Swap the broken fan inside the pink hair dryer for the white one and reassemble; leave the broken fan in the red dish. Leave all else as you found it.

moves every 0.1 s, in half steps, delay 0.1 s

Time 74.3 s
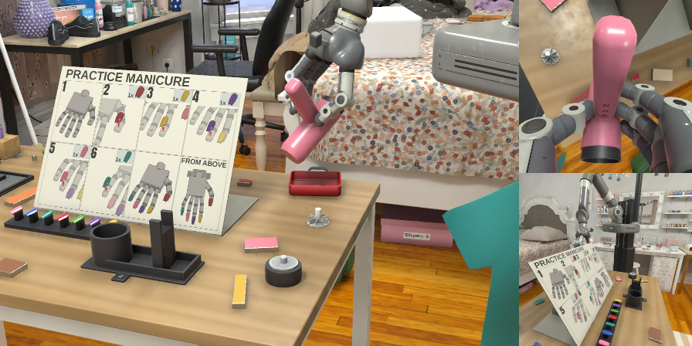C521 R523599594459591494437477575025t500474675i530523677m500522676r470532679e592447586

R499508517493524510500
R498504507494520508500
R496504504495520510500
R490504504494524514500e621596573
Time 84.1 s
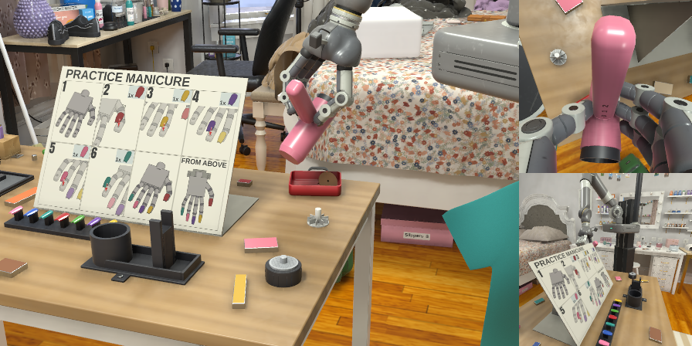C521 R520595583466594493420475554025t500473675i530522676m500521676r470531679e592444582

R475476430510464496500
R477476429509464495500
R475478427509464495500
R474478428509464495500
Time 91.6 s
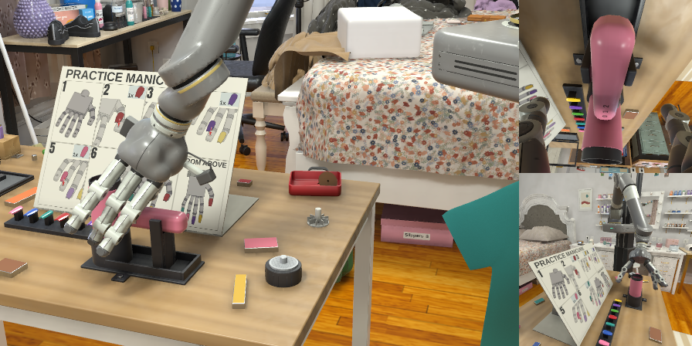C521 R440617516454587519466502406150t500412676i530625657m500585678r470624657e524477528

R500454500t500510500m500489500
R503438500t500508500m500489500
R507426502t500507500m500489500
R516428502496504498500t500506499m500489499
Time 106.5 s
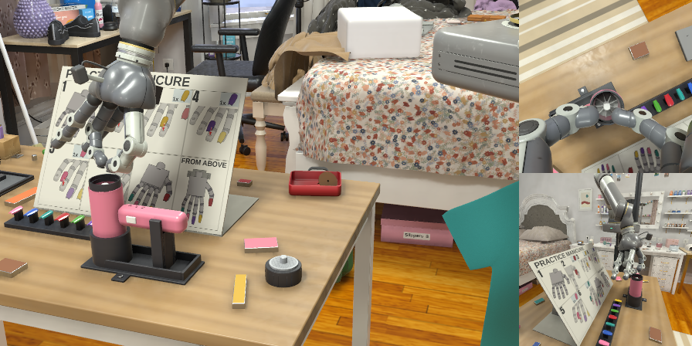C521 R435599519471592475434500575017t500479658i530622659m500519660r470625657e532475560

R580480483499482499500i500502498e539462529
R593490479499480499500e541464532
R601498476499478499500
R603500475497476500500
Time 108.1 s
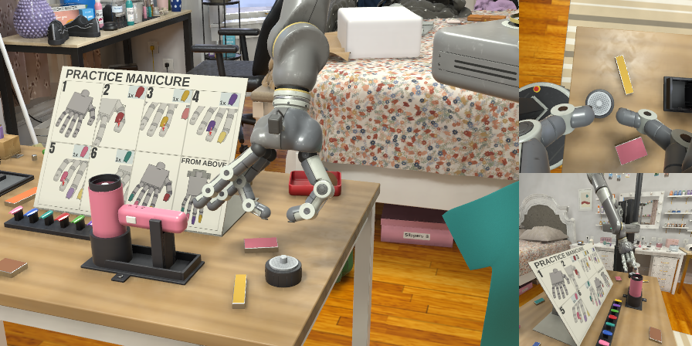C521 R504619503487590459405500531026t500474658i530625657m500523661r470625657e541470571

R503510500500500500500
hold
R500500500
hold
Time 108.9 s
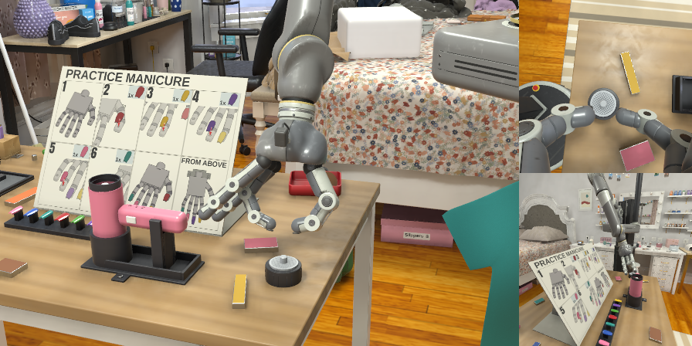C521 R505623503487590459405500531022t500476658i530624657m500522660r470625657e538474570

R498538489t500503499i500496504m500496498r500497503
R499538490t500499500i500501499m500500501r500503497
R497530494t500500501i500501499m500501501
R500520497
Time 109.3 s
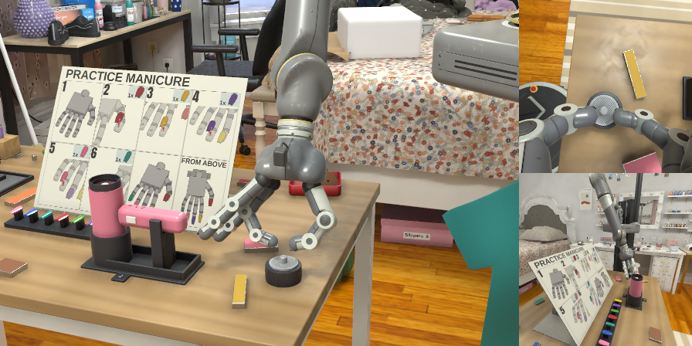C521 R504631501487590459405500531018t500478657i530622659m500519659r470622660e533480566

R500510500t500504500m500496500
R500504500t500505500m500495500
Rt500505500m500495500
R500500500t500504500m500495500
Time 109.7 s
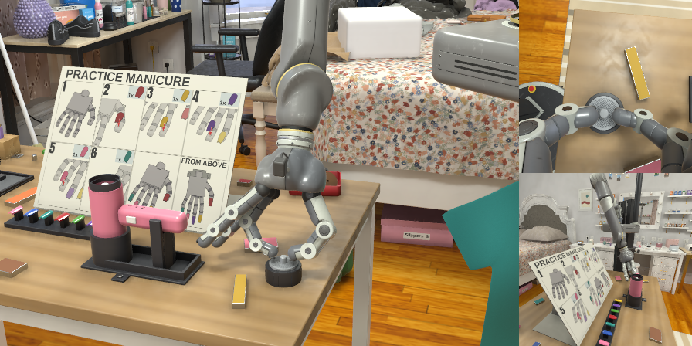C521 R504633501487590459405500531014t500480658i530624657m500517660r470625657e532481566

Rt500504500m500495500
Rm500495500
Rt500504500m500495500
Rt500500498m500498498r500499501
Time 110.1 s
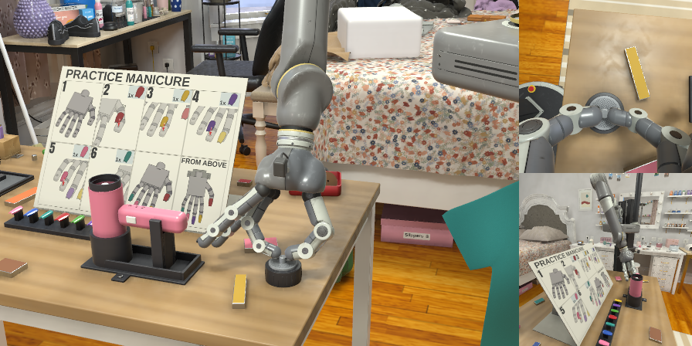C521 R504633501487590459405500531005t500484659i530624657m500512661r470625657e532481566

Rt500502498i500495504m500495497r500495505
Ri500493506r500493506
Rt500504499i500492506m500495498r500493506
Rt500504498i500492506m500494497r500493506
Ri500492506m500493497r500492506
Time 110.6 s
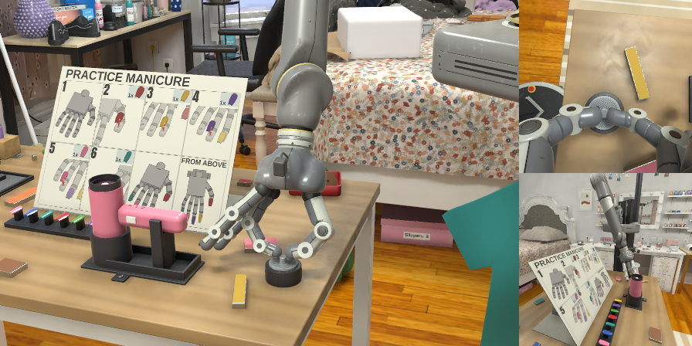C521 R504633501487590459405500531004t500484658i530617663m500512660r470618663e532481566

R500500500t500505497i500492505m500492496r500492506
R500496500t500504498i500492505r500493505
R500488500i500492505m500493497r500493504
R499474501t500502499i500492505m500496498r500496502
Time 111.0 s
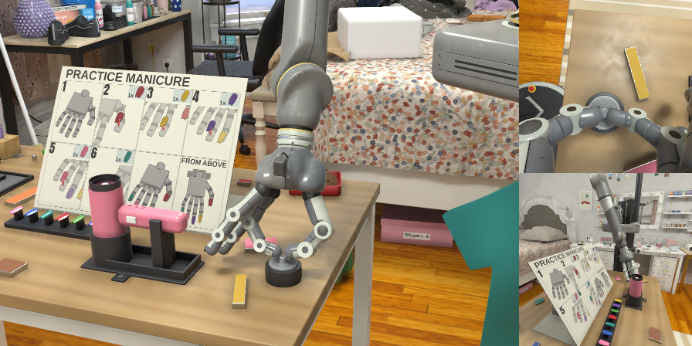C521 R504633501487590459405500531004t500484658i530608669m500512660r470610669e532480566

R494460503i500495503r500499500
R490442504500502500500i500500499r500499500
R486426505500504500500i500503498
R478416509500506500500
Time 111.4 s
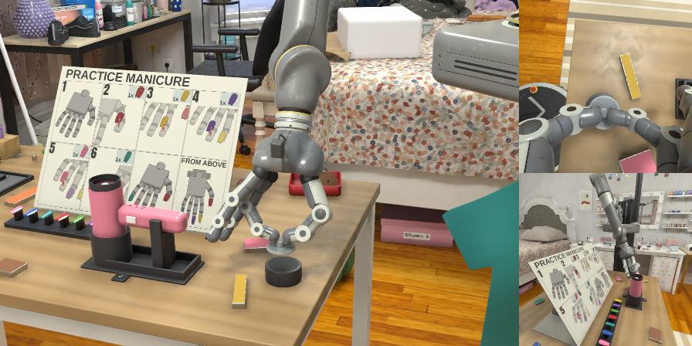C521 R502622501486590459405500532004t500484658i530602672m500511660r470606671e540470568

R473414512499506499500t500503498m500495497
R464418514499508499500i500498502m500494497r500497502e553468533
R454428518500510500500t500504498i500494503r500494503
R443444524500512500500i500493504m500493496r500493504
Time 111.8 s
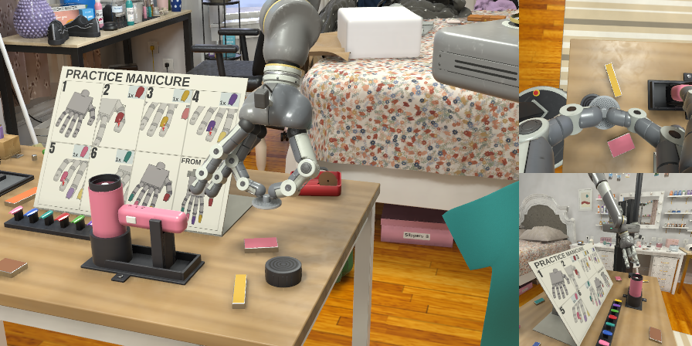C521 R496603504483590460408500538004t500484658i530604672m500511660r470604672e551461573

R430460528499514499500t500505497m500492495r500494503
R421478533499518499500t500504498i500495502m500493497r500495502
R414488537500520500500t500503499i500498501m500496498r500498501
R408494537500520500500i500503499r500503498
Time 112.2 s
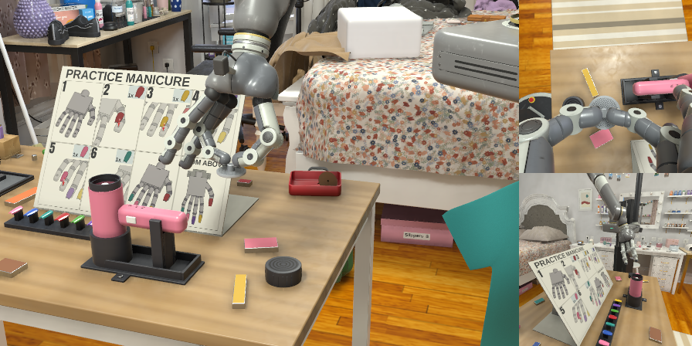C521 R479596511480590463413501549004t500484658i530597675m500511660r470596676e550462574

R407494538501522501500t500503498i500505498m500495497r500505497
R408496540500522503500i500502499r500503498
R410496538500520503500t500504497i500499500m500494496r500499501
R414502537500518503500i500497501m500493496r500497502
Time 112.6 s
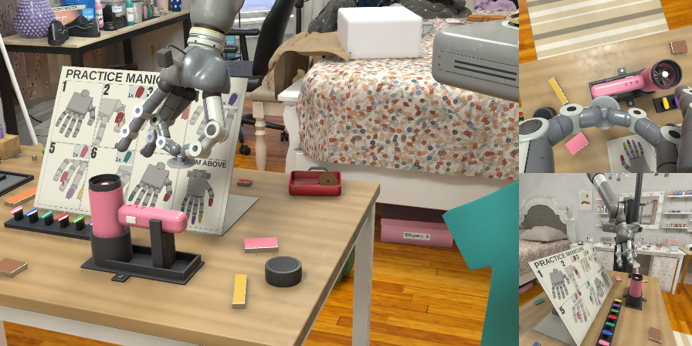C521 R459595519474590466422501562004t500484658i530600674m500511660r470600673e544468573

R420508532500516503500t500505497i500496501m500492496r500496502e470536498
R437512526500514503500i500497501
R451512521500510503500i500498501r500498501
R468510513i500499501r500499501
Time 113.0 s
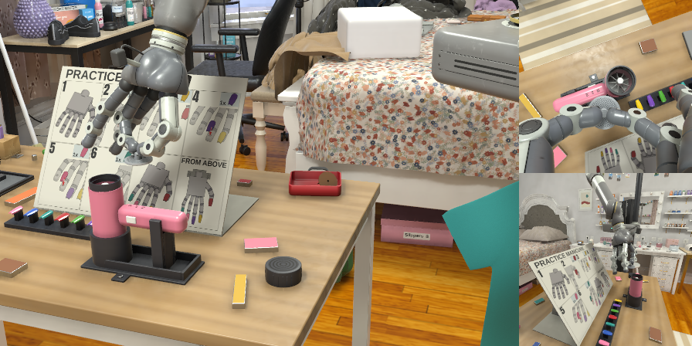C521 R442597525470590469429501571004t500484658i530596675m500511660r470596676e538476572

R481510507m500493496r500499501
R493506504t500503498i500501500m500496497r500501500
Rt500502499i500505498m500496498r500505497
Ri500508496r500508496
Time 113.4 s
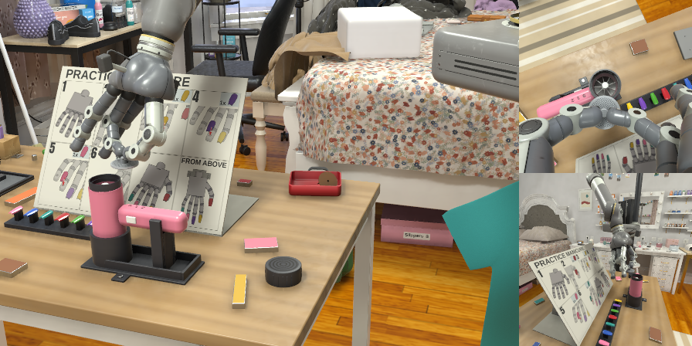C521 R439598527469590469430500571004t500484658i530596676m500511660r470596676e537478572

R500500500500502500500i500508496r500508496
Ri500506496r500507497
R500500500
R500500500
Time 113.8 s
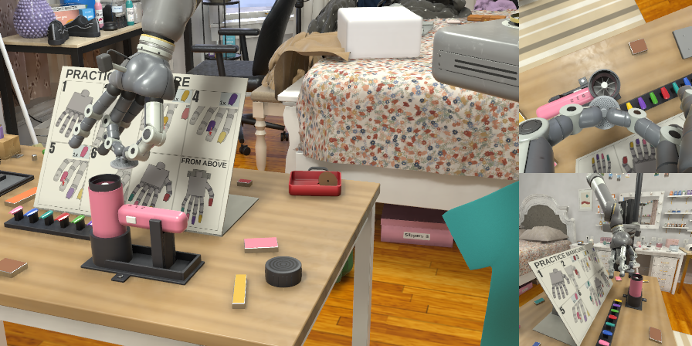C521 R439598527468590469431500572004t500484658i530604672m500511660r470606671e537478572

R495500494i500502499r500502498
R486500485
R477502475
R470502468
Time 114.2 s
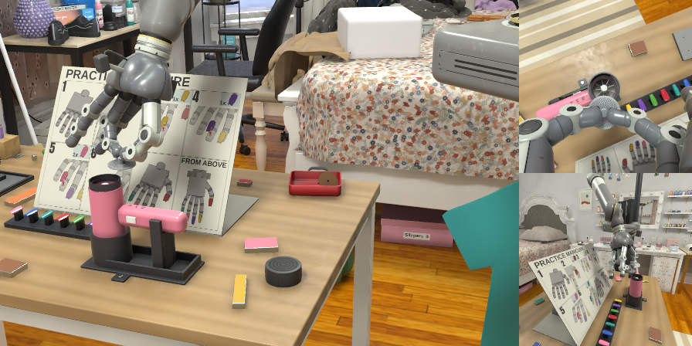C521 R436598525468590469431500572004t500484658i530607670m500511660r470607670e534479569

R474508472
R482512481
R492510491
R497508497
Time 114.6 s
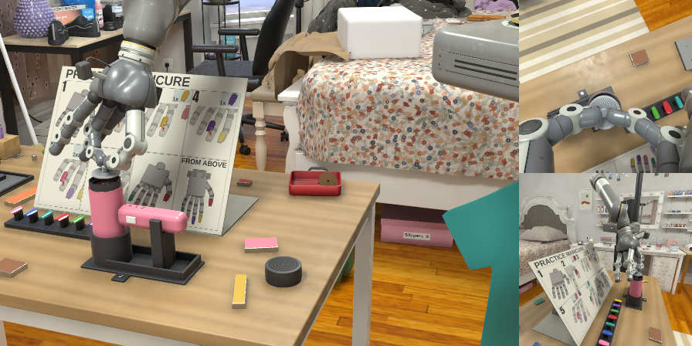C521 R431600519469590469430500572004t500484658i530607670m500511660r470608669e531483565

hold
hold
hold
hold
hold
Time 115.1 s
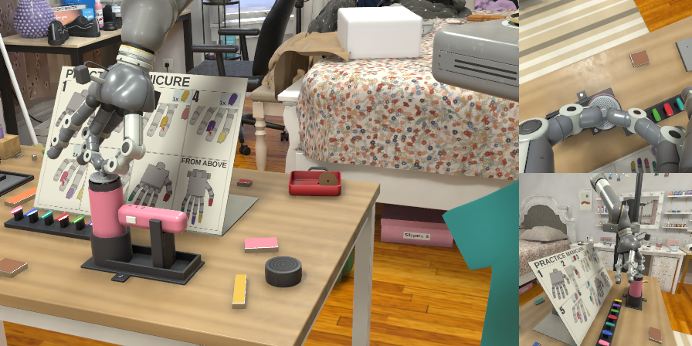C521 R431601519468590469431500572004t500484658i530607670m500511660r470608669e531483565

hold
R501502499
hold
R500504500
R500506500
R500508500
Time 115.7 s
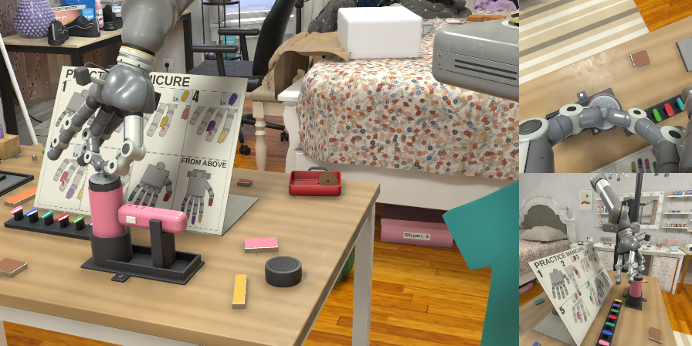C521 R431602519468590469431500572004t500484658i530607670m500511660r470608669e530483565

hold
R500504500
hold
hold
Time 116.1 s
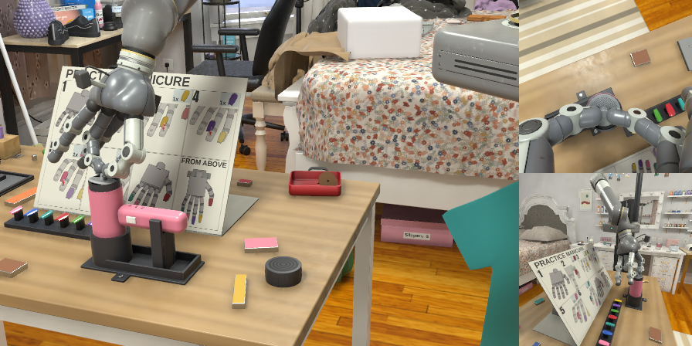C521 R431603519468590469431500572004t500484658i530607670m500511660r470608669e530484565

R500496497r500499501
R500490497
R500488500
R501488501
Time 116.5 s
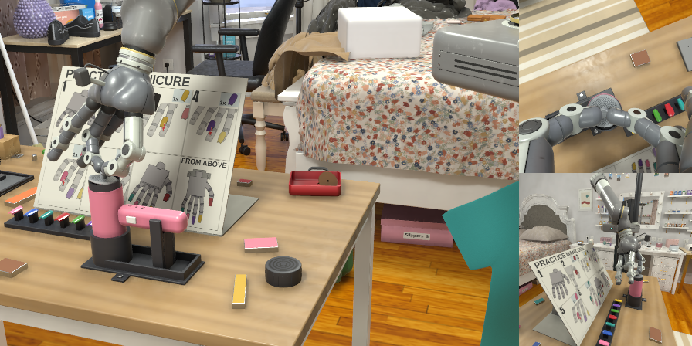C521 R431601519468590469431500572004t500484658i530607670m500511660r470607670e530483565

R500492500
hold
hold
hold
R503500500
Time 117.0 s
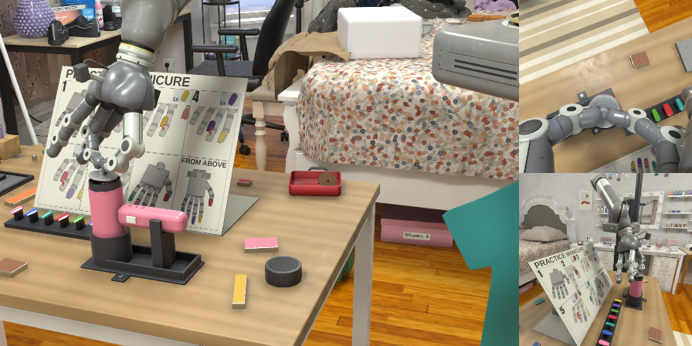C521 R431600519468590469431500572004t500484658i530607670m500511660r470607670e531482565

R503502497
R503504497
R501506499
R501508499
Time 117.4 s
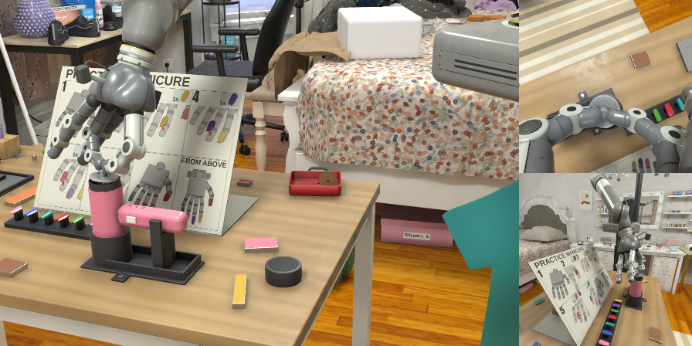C521 R432601519468590469431500572004t500484658i530607670m500511660r470607670e531483565

R501508499
R501508499
R500508500
Rt500503499i500498501m500495497r500498501
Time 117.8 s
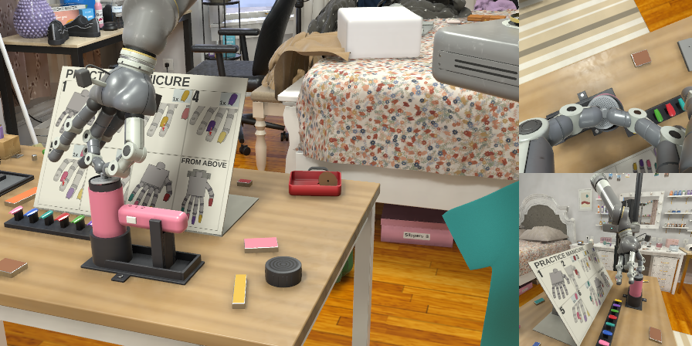C521 R432603519468590469431500572005t500484658i530607670m500512660r470607670e530483565

Rt500503498i500496502m500493496r500496502
Rt500504498i500493504r500494503
Ri500492504m500492496r500493504
Rt500505498i500493504m500491495r500493504
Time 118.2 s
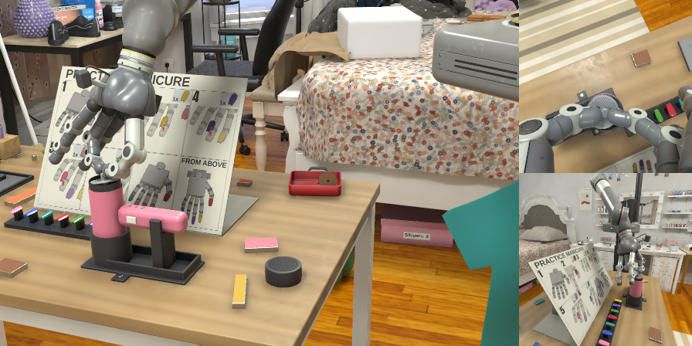C521 R432603519468590469431500572005t500484658i530601673m500512660r470602673e530484565

R501498499i500495502r500494503
R501492499i500497502
R500488500t500504498i500498501m500492496r500497501
R500488500t500502498i500501500m500495497r500499500
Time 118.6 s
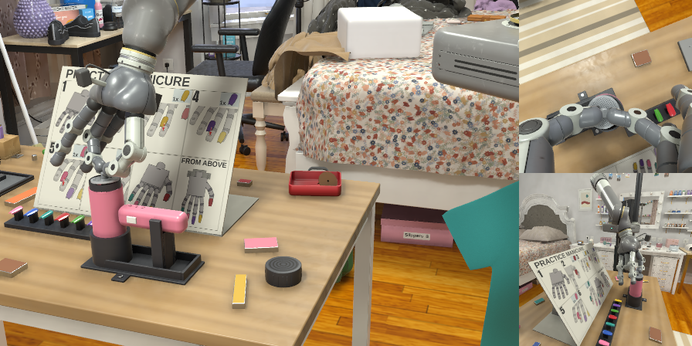C521 R432601519468590469431500572004t500484658i530596676m500512660r470596676e531482565

R500492500t500502499i500505498m500496498r500505498
Ri500507496r500508496
Ri500507496r500509496
Ri500506496r500506496
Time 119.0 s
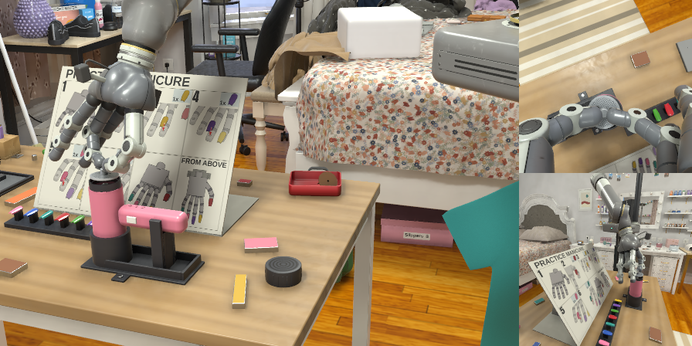C521 R432600518468590469431500572004t500484658i530602673m500511660r470602673e531482565

hold
R500502500i500503498r500503498
R499502499
R499504499
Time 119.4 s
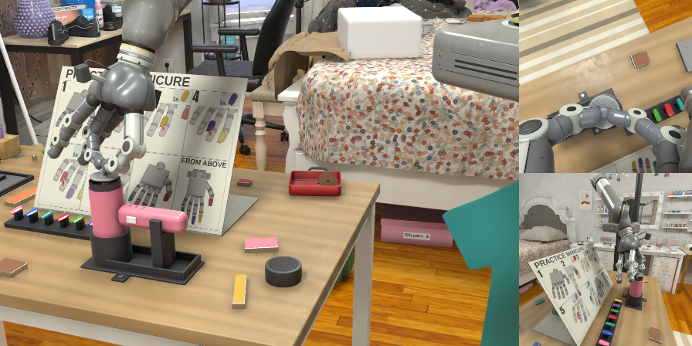C521 R431601518468590469431500572004t500484658i530606670m500511660r470607670e531482565

R500504500
R500506500
R500508500
R500508500
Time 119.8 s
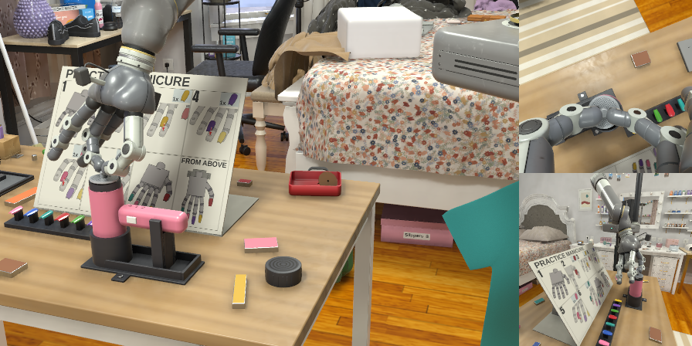C521 R431602518468590469431500572004t500484658i530606670m500512660r470607670e530483565

R500506500
Rm500495497r500499501
Rt500503499i500498502m500494497r500497502
R501502499t500504498i500495503m500493496r500494503
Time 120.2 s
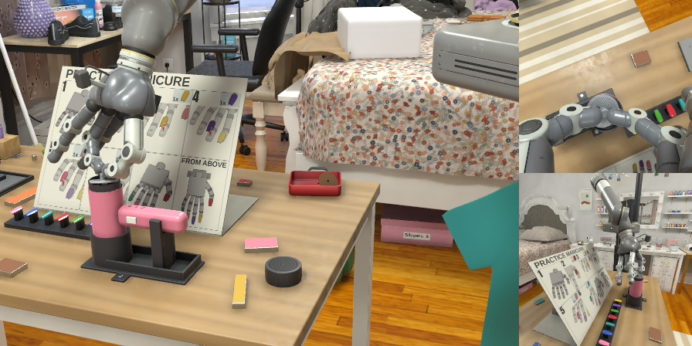C521 R431603518468590469431500572005t500484658i530606670m500512660r470606671e530484565

Ri500492504r500494503
Rt500505497m500491495r500493503
R501496499i500494503r500494503
R501492499i500496502r500495503
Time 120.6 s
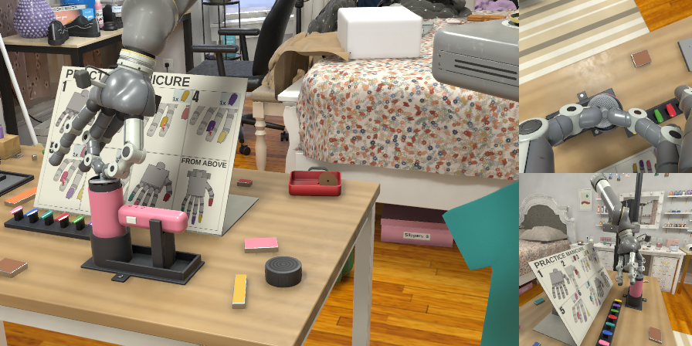C521 R432603518468590469431500572005t500484658i530598674m500512660r470598674e530483565

R500488500t500504498i500496502m500492496r500496502
R500488500t500502499i500499500m500495497r500499500
R500492500i500504498m500496498r500504498
Ri500508496r500508496
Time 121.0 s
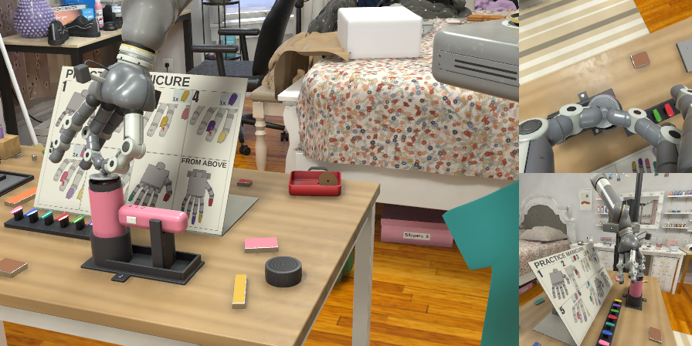C521 R432600518468590469431500572004t500484658i530596675m500512660r470596675e531482564

Ri500509496r500509496
Ri500507497r500507496
hold
R500502500504500502500
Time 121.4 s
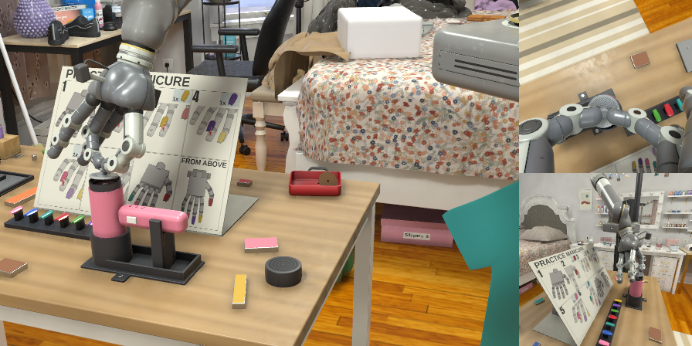C521 R431600518468590469431500572004t500484658i530606671m500511660r470605671e531482564

R501502501508500503500i500501499r500502499
R501500501511500503500
R500500503511502503500
R501500501
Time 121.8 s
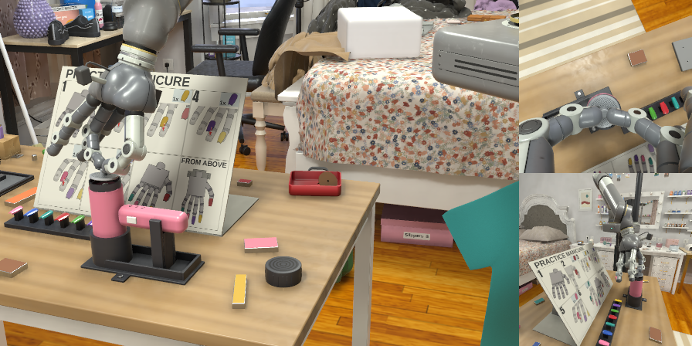C521 R432601519466591476431493572004t500484658i530607670m500511660r470607670e530478559

hold
hold
R500500500
hold
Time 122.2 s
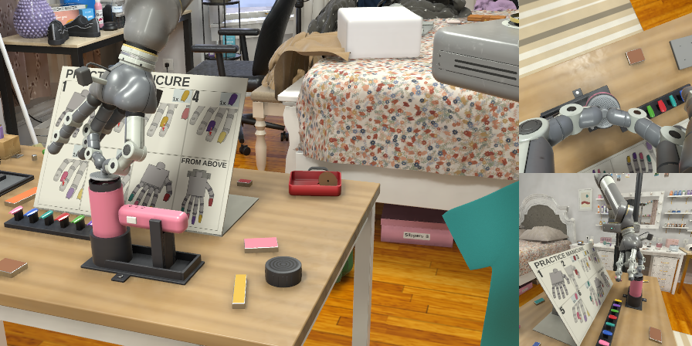C521 R432601519466591477431493572004t500484658i530607670m500511660r470607670e530478559

R500502500
R501502501
R501502501
R501502501
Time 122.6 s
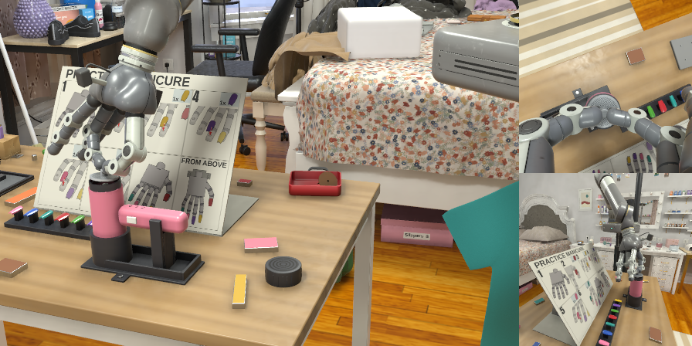C521 R432601519466591477431493572004t500484658i530607670m500511660r470607670e530478559

R501504501
hold
R500502500501500499500
R501502499
